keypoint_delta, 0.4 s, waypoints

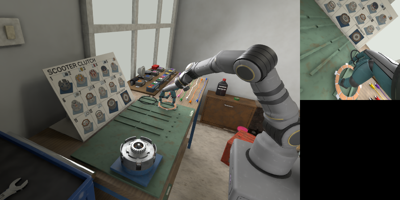R 120 403 784, 0 100 0, -93 0 37, 33, tips 13 8 104, 13 71 105, 5 36 62. Base. Camera 1279, 3 45 89, 100 -7 0

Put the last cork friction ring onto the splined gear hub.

R514509538504499499497499505t500500500i500500500m500500500 B500500500
